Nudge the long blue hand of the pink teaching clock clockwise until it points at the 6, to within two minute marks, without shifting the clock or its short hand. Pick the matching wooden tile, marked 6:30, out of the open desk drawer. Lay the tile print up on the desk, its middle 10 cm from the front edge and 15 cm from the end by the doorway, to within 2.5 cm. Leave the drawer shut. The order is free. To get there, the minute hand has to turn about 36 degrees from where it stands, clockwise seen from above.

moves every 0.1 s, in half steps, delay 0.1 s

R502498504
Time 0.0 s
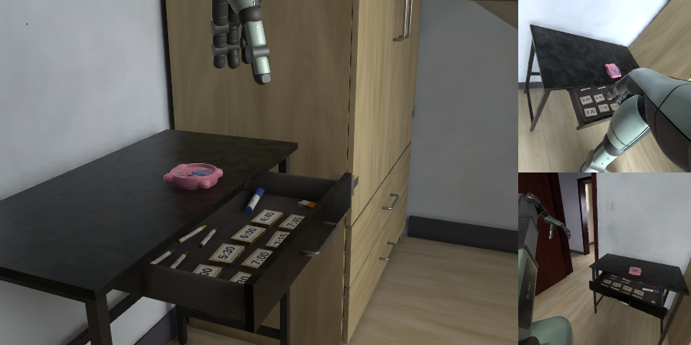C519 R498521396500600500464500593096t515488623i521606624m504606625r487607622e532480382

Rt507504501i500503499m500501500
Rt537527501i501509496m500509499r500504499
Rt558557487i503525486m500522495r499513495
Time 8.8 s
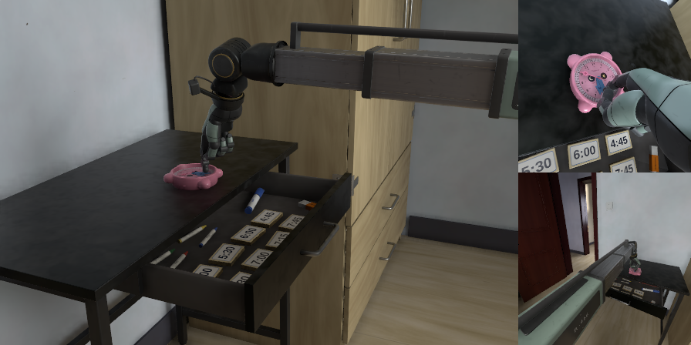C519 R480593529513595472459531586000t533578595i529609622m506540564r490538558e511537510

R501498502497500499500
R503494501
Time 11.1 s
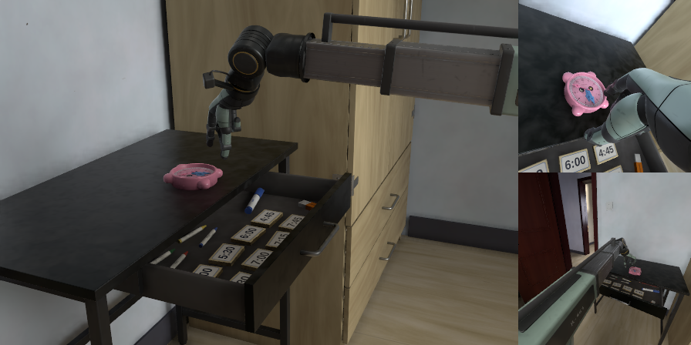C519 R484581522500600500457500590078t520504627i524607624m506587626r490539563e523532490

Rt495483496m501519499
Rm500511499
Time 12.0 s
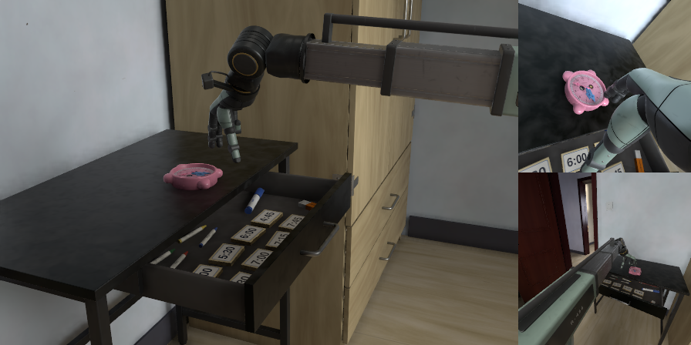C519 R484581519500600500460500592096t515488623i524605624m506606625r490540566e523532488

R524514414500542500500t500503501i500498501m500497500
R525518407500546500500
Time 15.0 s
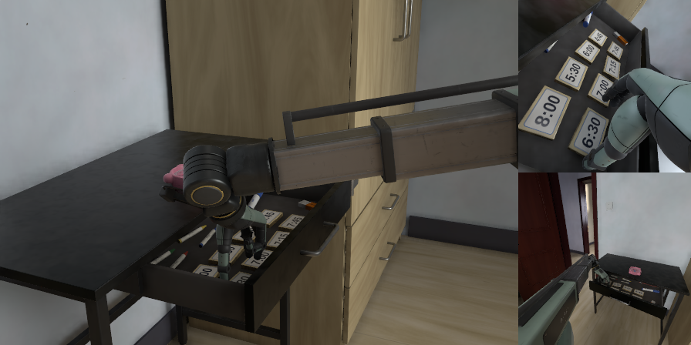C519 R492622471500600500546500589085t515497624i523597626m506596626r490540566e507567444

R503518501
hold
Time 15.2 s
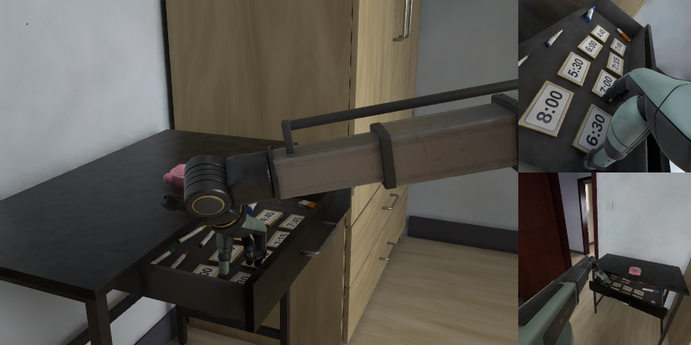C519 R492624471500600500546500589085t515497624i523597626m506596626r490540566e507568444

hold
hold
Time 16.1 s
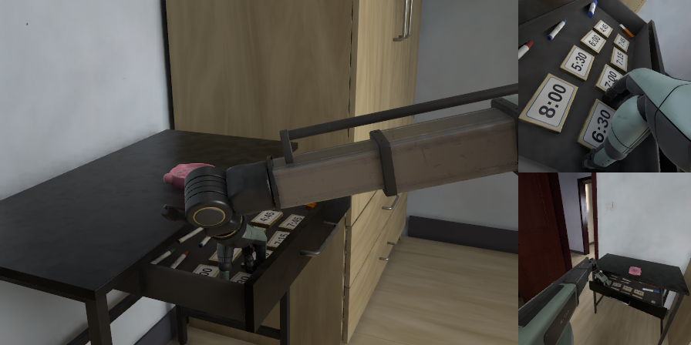C519 R492628471500600501546500589082t515499624i523596626m506596625r490540566e507572444

Rt500502500m500499500
Rt500503500i500497500m500496500
R501500502t500503500
Rt500503500i500501500m500499500
Rt500508501i500499500m500497500r500500498
Rt500512501i500496501m500494500r500500497
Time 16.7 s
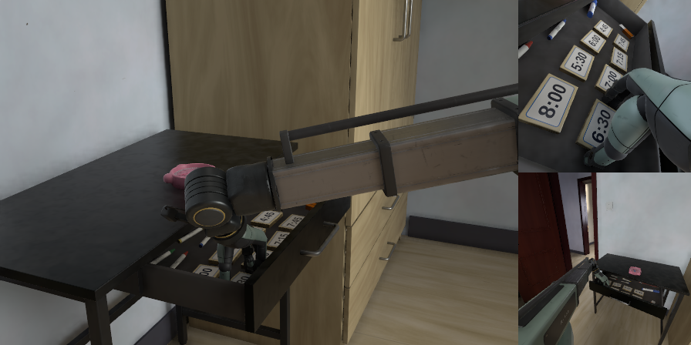C519 R492628471500600501546500589078t515502624i523595626m506594625r490540566e507572444

Rt500515500i500493500m500492500r500500497
Ri500494500r500500497
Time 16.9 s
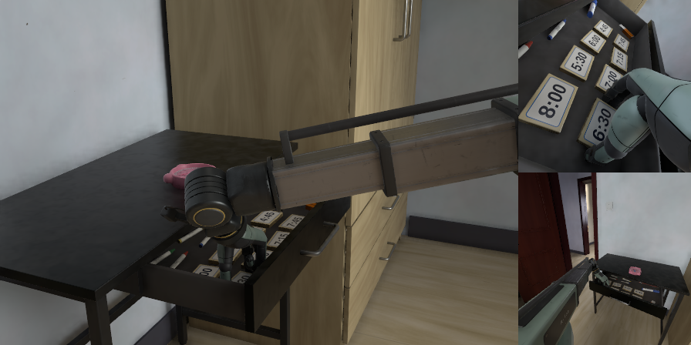C519 R492628471500600501546500589072t515506625i523593626m506593625r490540564e507572444

Ri500494500m500493500r500500497
Rt501513499i500493500m500492499r500500497
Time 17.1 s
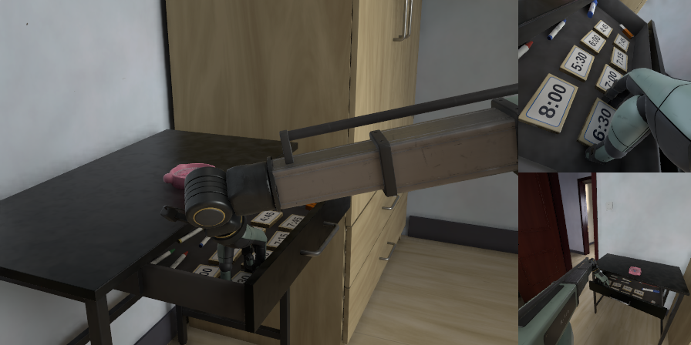C519 R492628471500600501546500589071t515507625i524592626m506593625r490540562e507572444

R500502500m500491499r500500497
Rr500501497
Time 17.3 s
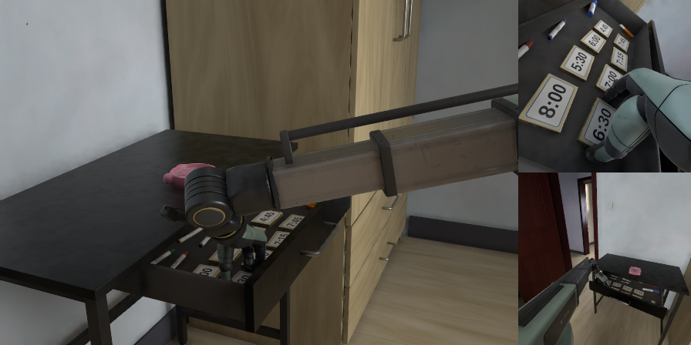C519 R492628471500600501546500589071t515506625i524592626m506592625r490540560e507572444

hold
hold
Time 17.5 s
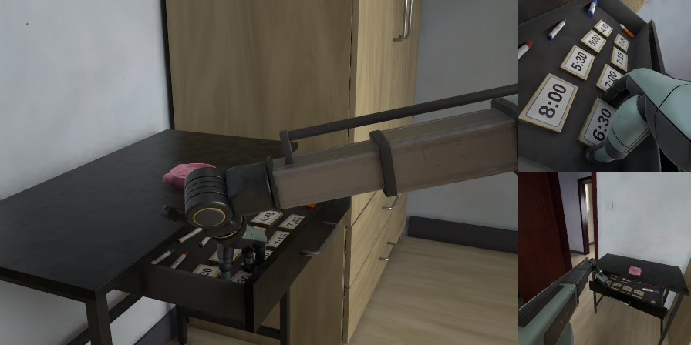C519 R492628471500600501546500589071t515506624i524592625m506592625r490541558e507572444

R501488502m500492500r500501498
R499474503
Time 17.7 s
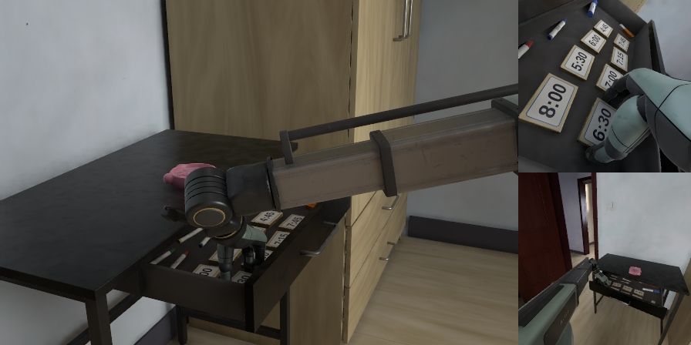C519 R492628471500600500546500589071t515506624i524592625m506592625r490541558e507572444

R499450503
R497430503
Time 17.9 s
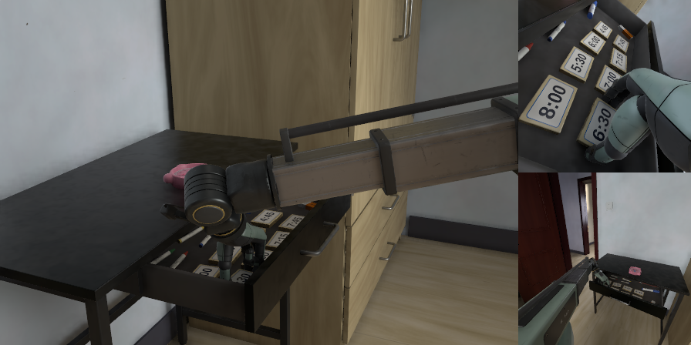C519 R492625471500600500546500589071t515506624i524592625m506592625r490542556e507569444

R497402503
R495382504
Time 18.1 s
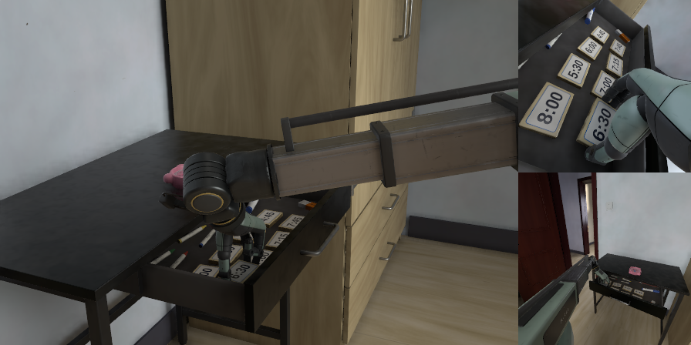C519 R491619471500600500546500589071t515506624i524592625m506592625r490542556e507564444

R484370504
R469372504500496500500
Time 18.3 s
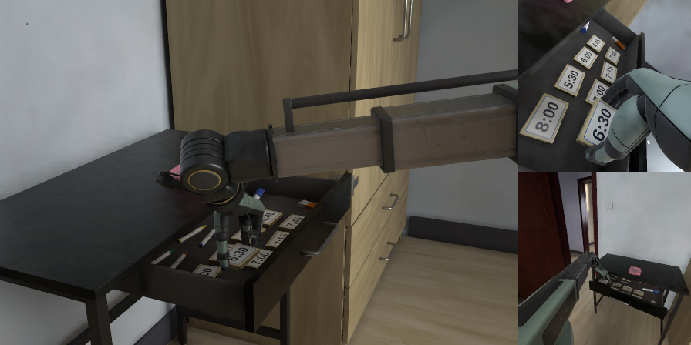C519 R491608471500600500546500589071t515506624i524592625m506592625r490542556e506555445

R450396506500484500500
R435426506500470500500
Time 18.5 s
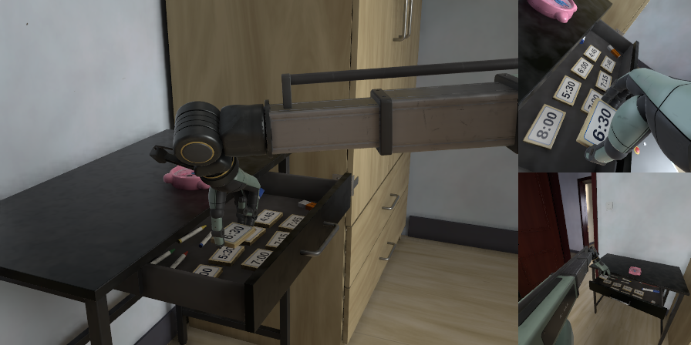C519 R487599471500600500545500590071t515506624i524592625m506592625r490542556e504547445

R420458506500460500500
R407478505500454500500
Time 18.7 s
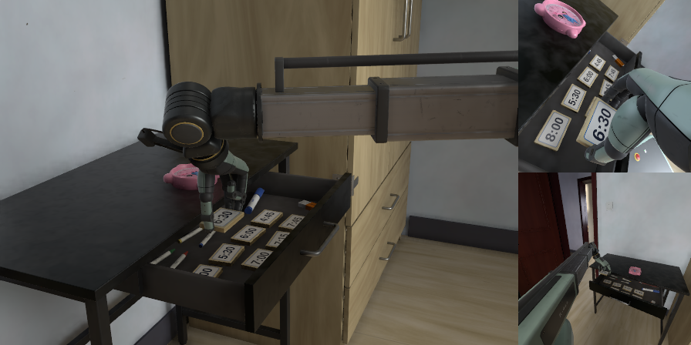C519 R482595472500600500535500594071t515506624i524592625m506592625r490542556e501543444

R397490507500452500500
R390496508500452500500
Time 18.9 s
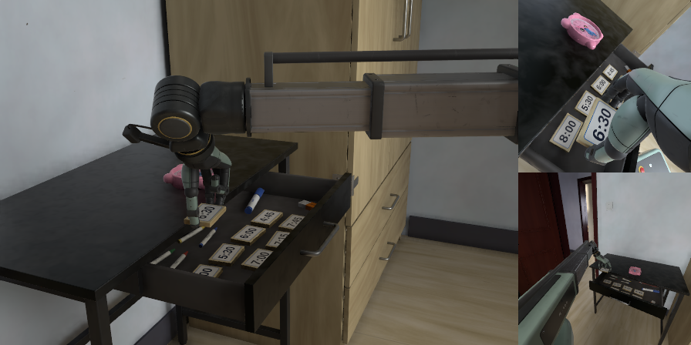C519 R474594472500600500523500597071t515506624i524592625m506592625r490542556e496542444

R388498509500452500500
R388498509501452502500
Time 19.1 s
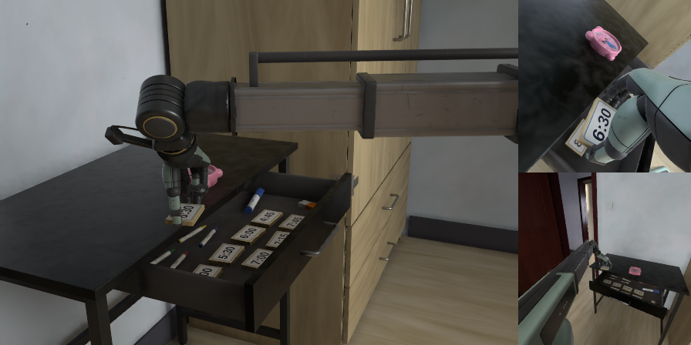C519 R465594472501600500510500600071t515506624i524592625m506592625r490542556e490542445

R388498507499452503500
R388498507499452503500
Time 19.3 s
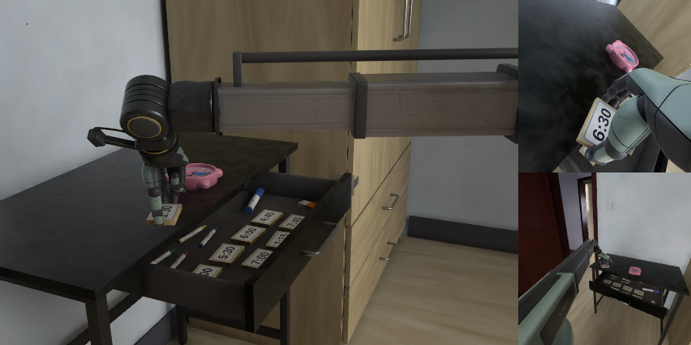C519 R456594473501600500497500600071t515506624i524592625m506592625r490542556e485542445

R388498507499452503500
R392500507501454502500
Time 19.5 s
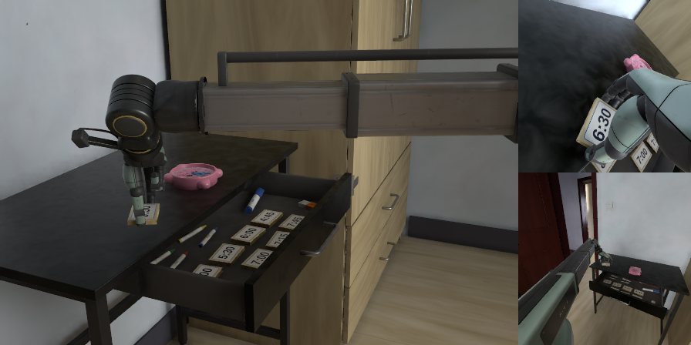C519 R446594473500600500483500599071t515506624i524592625m506592625r490542556e480542446

R412510507501462502500
R435522506501472502500
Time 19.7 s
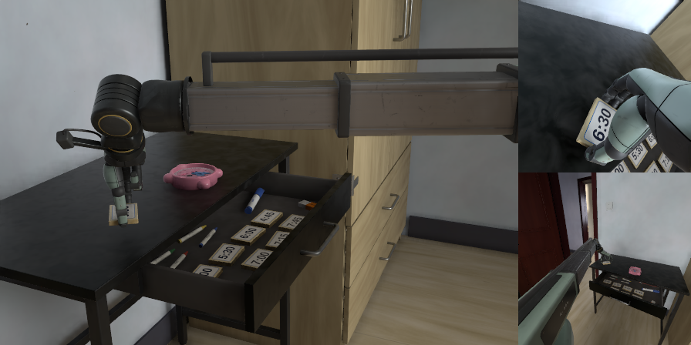C519 R438594474500600500472500596071t515506624i524592625m506592625r490542556e475543448

R462538503498482501500
R482548503
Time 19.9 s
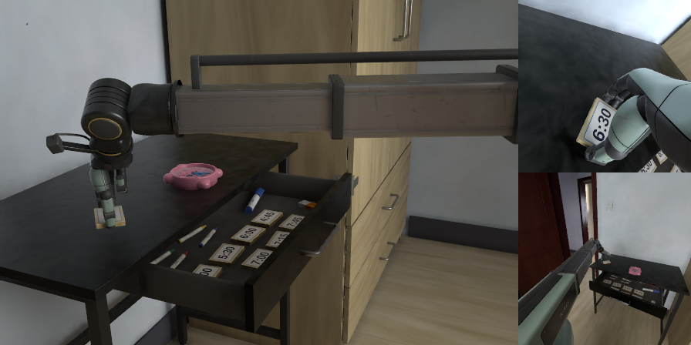C519 R434597474500600500466500594071t515506624i524592625m506592625r490542556e472545449

R494546502
R499534503501500502500
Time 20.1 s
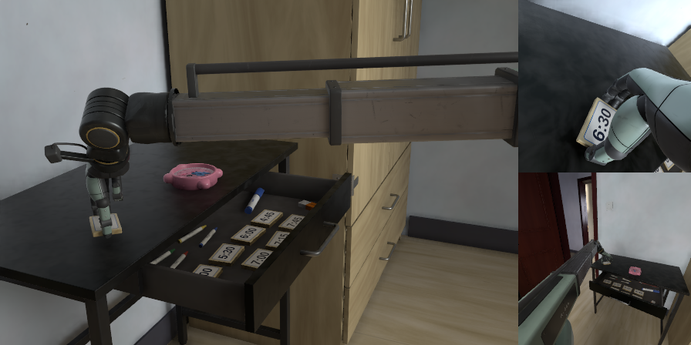C519 R433601474500600500464500593071t515506624i524592625m506592625r490542556e472548449

R501520502
hold
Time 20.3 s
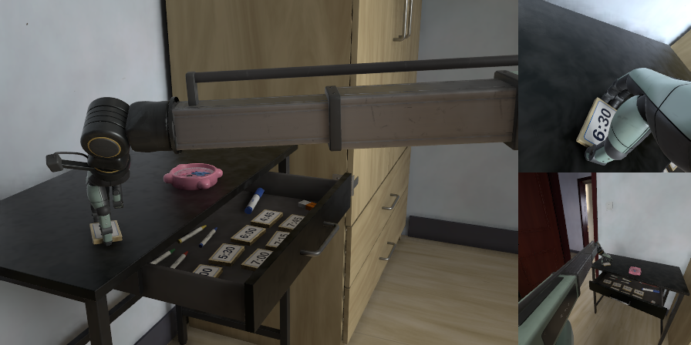C519 R433603474500600500464500593071t515506624i524592625m506592625r490542556e472551449

hold
hold
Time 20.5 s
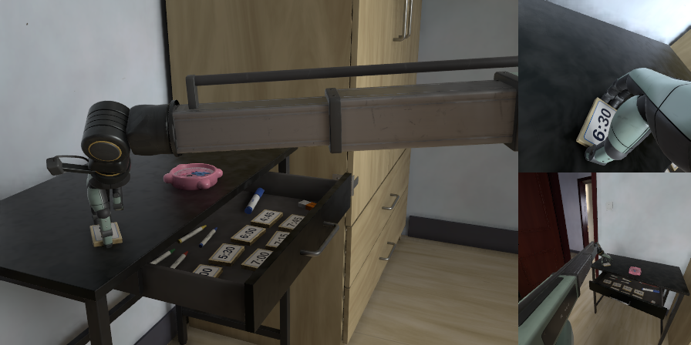C519 R433603474500600500465500594071t515506624i524592625m506592625r490542556e472551449

Rt500507500i499497500m500496500
Rt501500500i500500501m500499500
Rt500499500i500501500m500501500
hold
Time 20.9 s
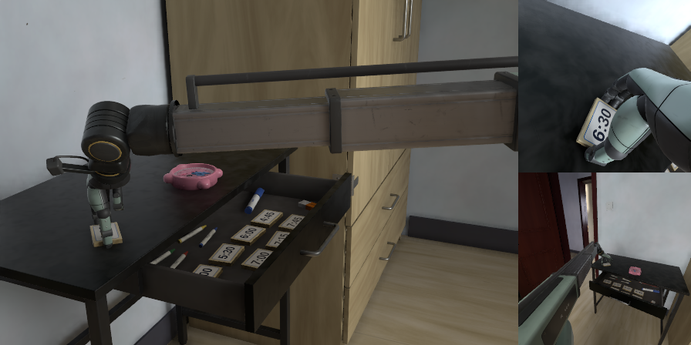C519 R433603474500600500465500594073t516505624i524592626m506592625r490542556e472551449

Rt499500500i500501499m500502500
Rt500499500i500502500m500502500
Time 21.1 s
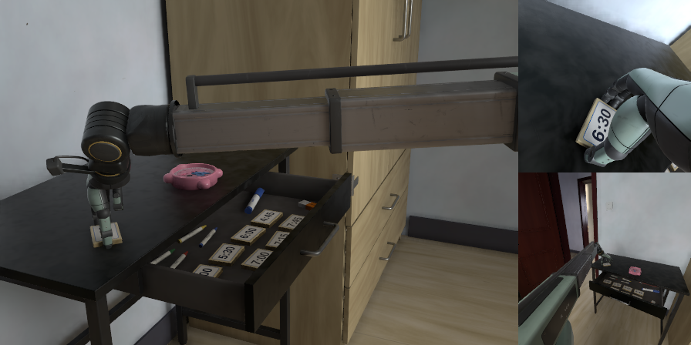C519 R433603474500600500465499594074t516504624i524593625m506593625r490542556e472551449

Rt500497500i500503500m500504500
Rm500504500
Ri501500500m500504500
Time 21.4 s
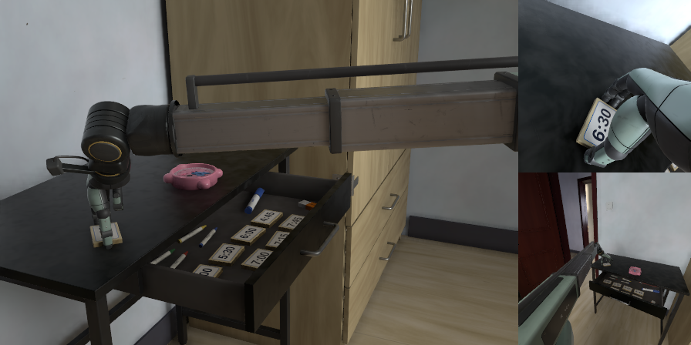C519 R433603474500600500465500594079t516502624i524596625m506595625r490542556e472551449

Ri500498500
R503492501t500499500i500499500m500503500
R503482501m500503501
R505466502t500496500i500503500m500503501r500499502
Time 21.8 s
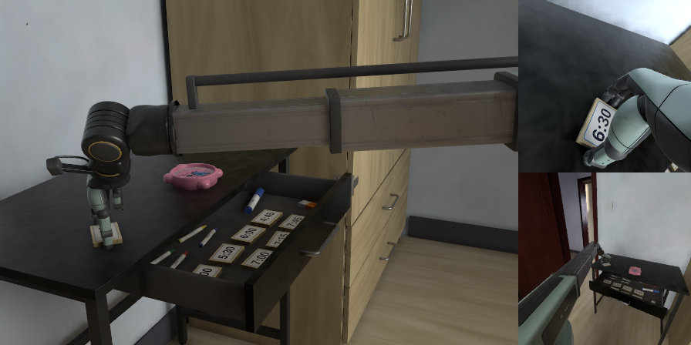C519 R433603474500600500465500594081t516501624i524594625m506598625r490542556e472551449

R510446502t500494500i500504500r500499505
R526440504t500496500i500503500m500499500r500499505
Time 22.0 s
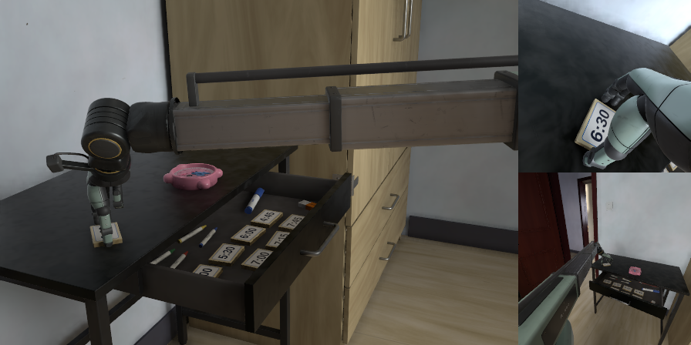C519 R433601474500600500465500594085t516499624i524596625m506600626r490541557e472548449

R550446505500504500500t500496500i500503500m500501500r500499506
R581464507500506500500i500503500r500499505
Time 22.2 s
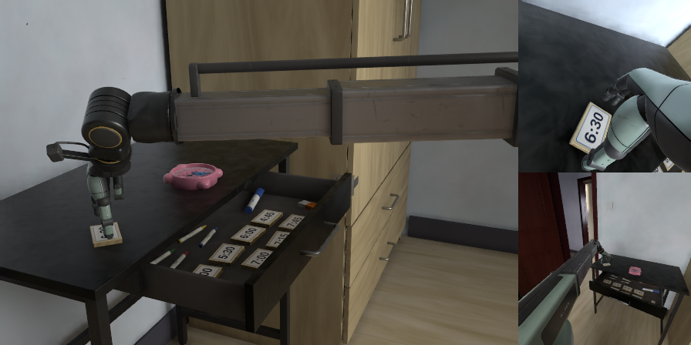C519 R435596474500600500465500594089t516495624i524598625m506600626r490541561e475543449

R612486509500508500500m500501500
R635502512499508498500t500499500r500500502
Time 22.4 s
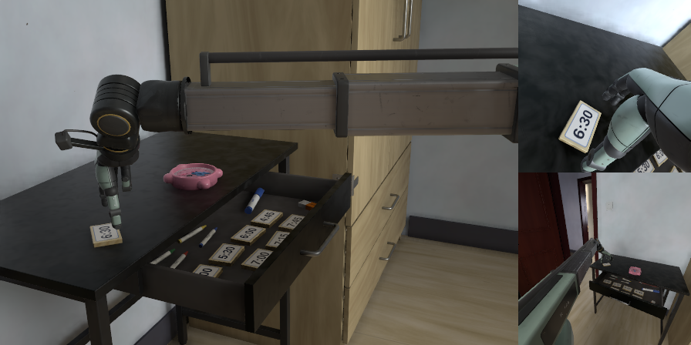C519 R441593474499600500466500594093t515493624i524601625m506601626r490540565e482542449

R649510513499510498500
R653514511499510498500t500498500i500501500m500501500
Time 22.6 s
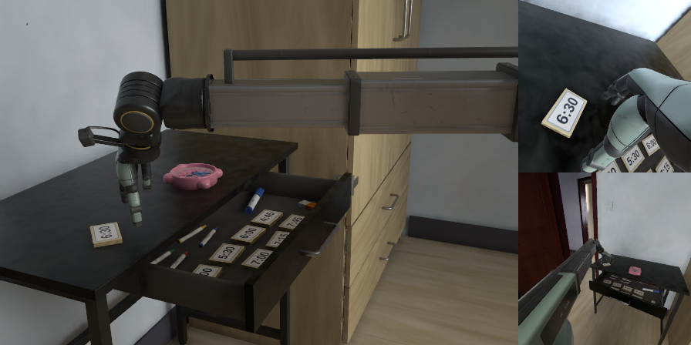C519 R452593475500600500468500595093t515493624i524601625m506601626r490540566e493542450

R653514511500510500500
R653514511500510500500i500501500m500502500
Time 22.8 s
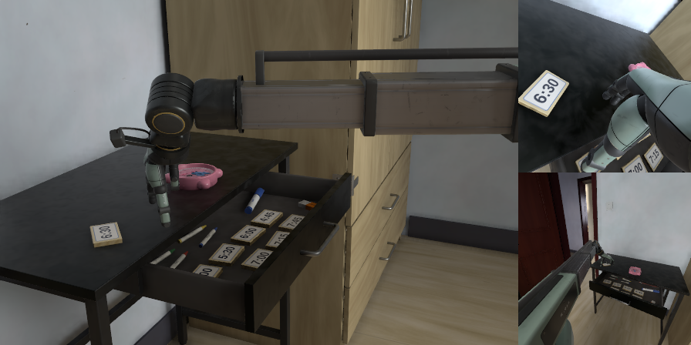C519 R464595476500600500471500596095t515491624i524602625m506601626r490540566e504544450

R651514512500510500500
R651514512500510500500t500499500i499501500
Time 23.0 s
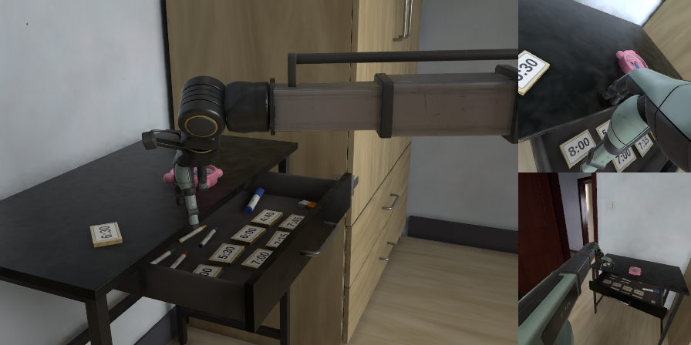C519 R476596477499600500474500597096t515491624i524603625m506602626r490540566e515545450

R651512512499510498500m500501500
R653512513499510498500t500499500i500501500m500501500
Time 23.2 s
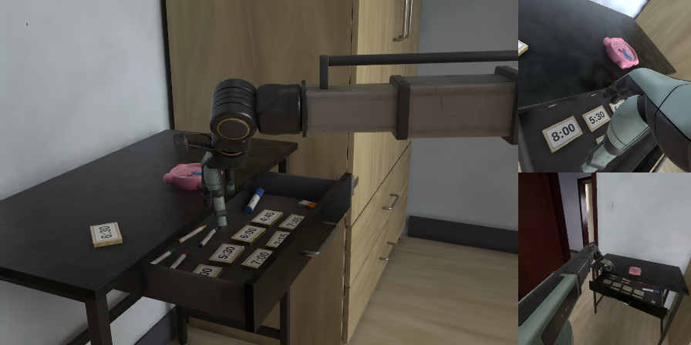C519 R488597478499600500476500597096t515491624i524603625m506603626r490540566e527546451

R653512513499510498500t500499500
R653514513500510500500t500498500i500501500m500502500
